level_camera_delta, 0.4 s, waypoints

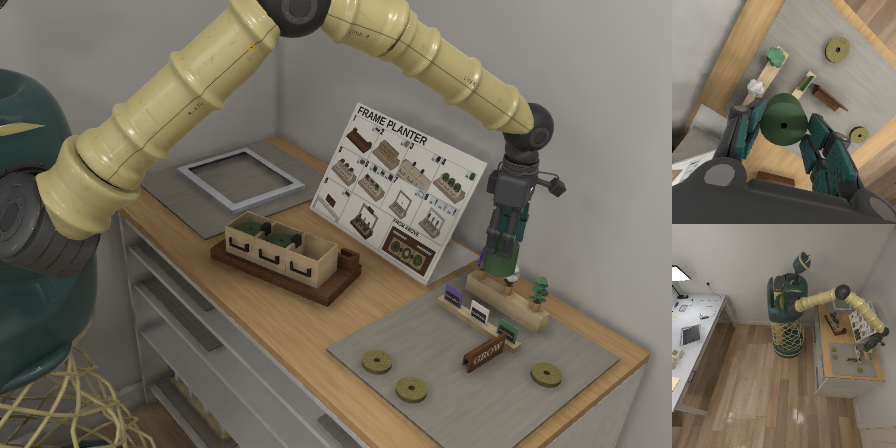R 355 700 1097, 0 100 0, -50 0 -86, 57. Base. Camera 915, 2 53 85, 100 -4 0

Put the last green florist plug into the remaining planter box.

R359499547499501501491 B500500500
